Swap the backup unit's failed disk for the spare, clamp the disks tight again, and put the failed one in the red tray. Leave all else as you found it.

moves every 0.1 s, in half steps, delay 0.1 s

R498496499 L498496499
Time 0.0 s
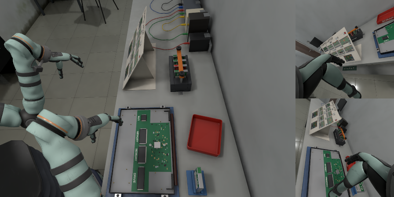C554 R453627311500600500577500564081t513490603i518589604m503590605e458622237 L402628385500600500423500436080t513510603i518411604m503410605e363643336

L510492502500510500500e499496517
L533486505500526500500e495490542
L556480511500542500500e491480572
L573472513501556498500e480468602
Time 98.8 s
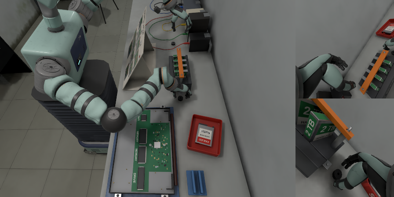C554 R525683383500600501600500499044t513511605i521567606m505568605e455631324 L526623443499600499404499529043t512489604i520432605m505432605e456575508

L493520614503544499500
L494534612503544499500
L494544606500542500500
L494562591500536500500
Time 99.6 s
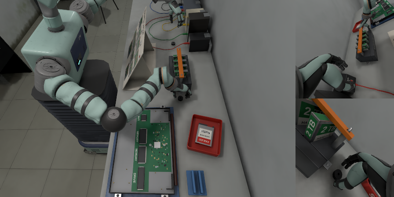C554 R525683383500600501600500499044t513511605i521567606m505568605e455631324 L524644484500600500434500575043t512489604i520432605m505432605e445596535

L495606543503518499500
L495600542501518498500
L495588537501516498500
L496572529503512499500
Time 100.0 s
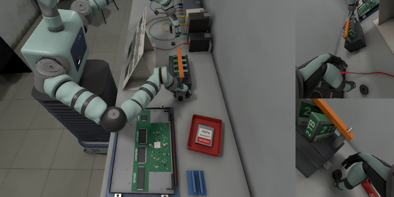C554 R525683383500600501600500499044t513511605i521567606m505568605e455631324 L524668494500600500445500583043t512489604i520432605m505432605e445609537

L498550521502508501500e511530489
L497530512500506500500e508516491
L498518506e508514492
L497508501
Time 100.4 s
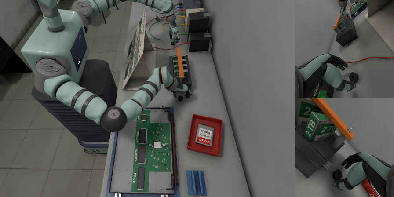C554 R525683383500600501600500499044t513511605i521567606m505568605e455631324 L524681500500600500451500587043t512489604i520432605m505432605e446616536

hold
hold
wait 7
L497496497
hold
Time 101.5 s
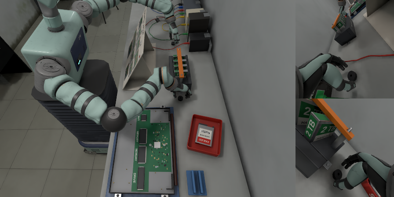C554 R525683383500600501600500499044t513511605i521567606m505568605e455631324 L524682500500600500451500587043t512489604i520432605m505432605e446617536

hold
hold
R498506499t500505500i499495500m500495500 L499506497t500495500i500505500m500505500
R497516501t500506499i499497499m500498499 L499518497i500502500m500502500
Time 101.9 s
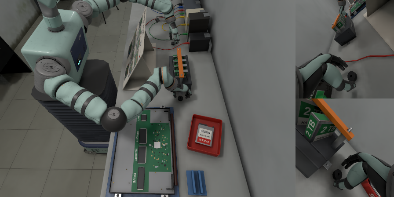C554 R525683383500600501600500499044t513511605i521567606m505567605e455631324 L524683500500600500451500587043t512489604i520433605m505433605e446617536

R496518500t500503500m500498500 L499520497t500498500i500502500
R496514498t500502500i500498500m500499500 L499516497t500496500i500505500m500505500
R498506499t500505500i500496500m500497500 L498508499t500496500m500505500
R498500499t500504500m500496500 Lt500496500i500506500m500505500
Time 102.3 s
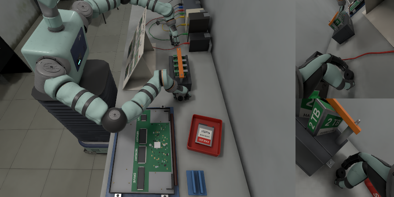C554 R525687383500600500600500499036t513515604i520563605m505564605e455633324 L524687500500600500452500587034t513484605i520437606m505437605e447620535

Rt500504500i500495500m500495500 Lt500496500i500506500m500505500
Rt500504500i500495500m500496500 Lt500496500i500506500m500505500
Ri500495500m500496500 Lt500496500i500506500m500505500
Rt499504500i500495500m500495500 Lt500501500i500501500m500505500
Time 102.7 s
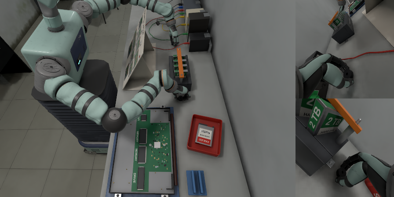C554 R525688383500600501600500499025t513520605i520557605m505559605e455633324 L524688500500600500451500587024t513480605i520444606m505443605e447620535

Rt499499500i500499500 Lm500505500
Rt500499500m500495500 Lt500495499i500503499m500501499
Rt500502500i500498500m501500500 Lt501489498i500506499m500501499
Rt501508498i500496499m500499499 Lt501490498i500505499m500500499
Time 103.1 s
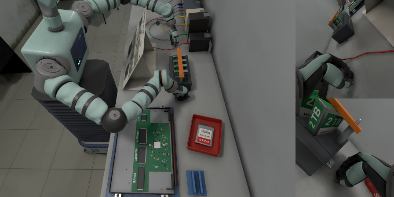C554 R525688383500600501600500499023t512519605i520556605m505555605e455633324 L524688500500600500451500587023t513481605i520445606m505446605e447620535

Rt501511498i499495499m500499499 Lt501493499
R498494499m499497499 L497492497t500493499m500503499
R497476501500494500500i499495499 L498474495500498500500t501492499i499505499
R498454504500486500500 L499450493500492500500t501491498
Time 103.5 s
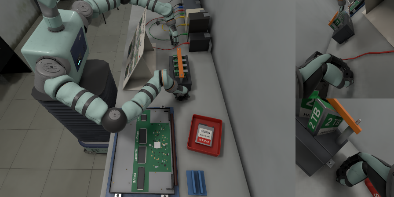C554 R525687384500600501600500499021t513522604i520556606m505555605e455633324 L524687499500600500451500587021t512479605i521446606m505445605e447620535

R498430510500468500500i500494498 L499424482500484500500
R498412514500452500500m500497499 L498402475500478500500t501491498i499506498m500504499
R497402516501444498500t501509498m500496499 L498388469500472500500t501490498e492432503
R499402517501440498500t501510498i499493499 L500384465500468500500t501489497i498507498m500505498e493426497
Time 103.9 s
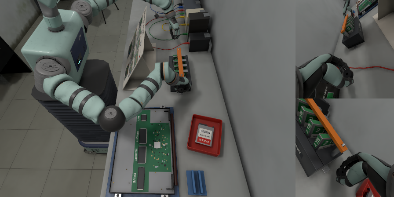C554 R525671386500600500596500527020t512522604i521555605m505555605e455626322 L524669496500600500440500580021t513479605i521446606m506445605e445610537

R501414518500440500500t501511497i498493498 L501386461500464500500
R501428518500442500500 L501396457500458500500
R500452520500440500500 L500418448500448500500i499507498
R500474520500440500500i499493498 L502438438498440499500
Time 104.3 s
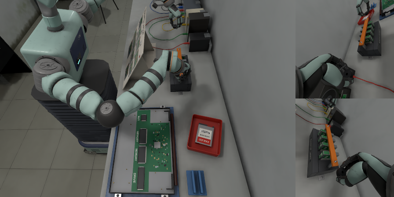C554 R525654391501600500575499567020t512522604i520555605m505555605e456618322 L525646487500600501419500558020t513479604i520446606m506445605e443595537

R499490519500440500500 L502450434497438501500
R499498519500440500500 L501456435499436502500
R499500519500440500500 L501458435500436500500
R499498519501440498500 L501458435501436498500
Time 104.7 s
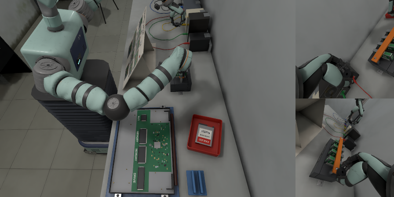C554 R526652395500600500537500593020t512522604i520555605m505555605e460620329 L526636473499600500401499514020t513479604i520446606m506445605e447584528

R499498519501442498500 L501462437500436500500
R499498519499446497500 L501474437498438499500e538458401
R498500514498458499500 L501516442498444499500
R498502510500472500500 L500558450500450500500
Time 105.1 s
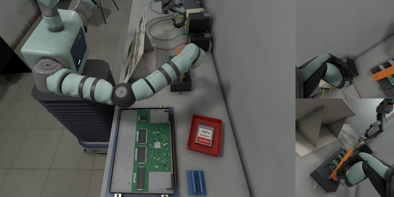C554 R526653399500600501495499600020t512522604i520555605m505555605e465620342 L527630459500600500405500467020t513479604i520446606m506445605e455574510

R498506506500484500500 L500580459500458500500
R497510503498494499500 L501582468501468498500
L499566478501478498500
L495546485498484499500
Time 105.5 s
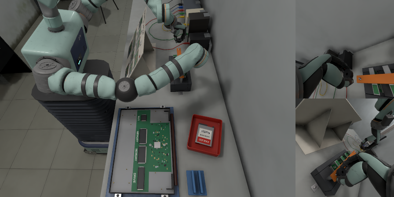C554 R526655401500600501484499599020t512522604i520555605m505555605e467620348 L527648450500600501419500442020t513479604i520446606m506445605e463577493

L496528494498492499500
L496516498
L497506501500500500500
L497500501
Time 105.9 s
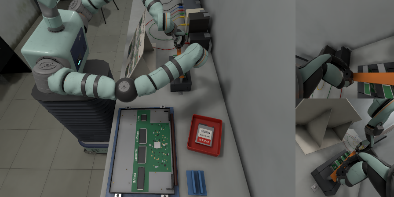C554 R526655400500600501485500599020t512522604i520555605m505555605e467620348 L527654449500600500422500437020t513479604i520446606m506445605e465580489

hold
hold
R496496498500498500500
hold
R497498501
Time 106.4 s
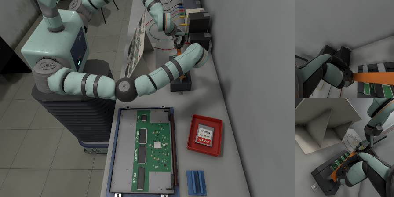C554 R526655400500600501484499599020t512522604i520555605m505555605e467620348 L527654449500600500422500437020t513479604i520446606m506445605e465581489

hold
hold
R496496500
hold
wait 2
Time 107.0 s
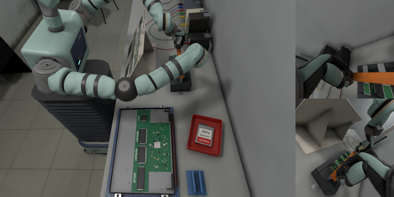C554 R526655400500600501484500599020t512522604i520555605m505555605e467620349 L527654449500600500422500437020t513479604i520446606m506445605e465581489

hold
hold
R494496500
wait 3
R496502498 L498502504
R496506498 L498506504
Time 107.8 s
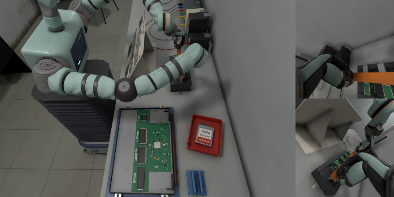C554 R526655400500600501484499599020t512522604i520555605m505555605e467620348 L527654449500600500422500437020t513479604i520446606m506445605e465581489

R496508500 L499506502
R496506500500508500500 L497506501500506500500
R496502500500540500500 L497502501500538500500
R496500498500572500500 L497498501500572500500
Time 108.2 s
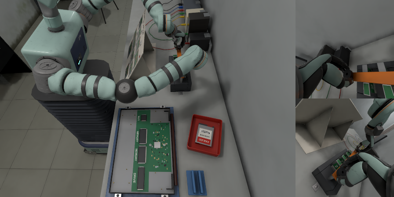C554 R526657400500600501486499599020t512522604i520555605m505555605e466621347 L527656449500600500421500439020t513479604i520446605m506445605e466582489

R496498498500588500500 L497496501500588500500e488522580
R497500501500592500500t503510498m500495498 L497496501500592500500
R497500501502592501500 L497498501498592499500
R496498500503592499500 L497498501498592499500
